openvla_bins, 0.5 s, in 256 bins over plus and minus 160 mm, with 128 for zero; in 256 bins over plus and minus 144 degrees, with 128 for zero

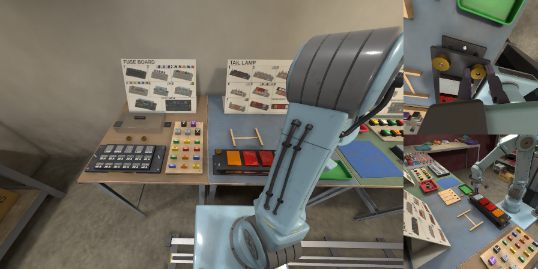R 403 110 568, -1 65 76, 46 68 -58, 24. Base. Camera 576, 0 -66 -76

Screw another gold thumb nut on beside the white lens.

138 129 127 128 165 171 50 128 128 128
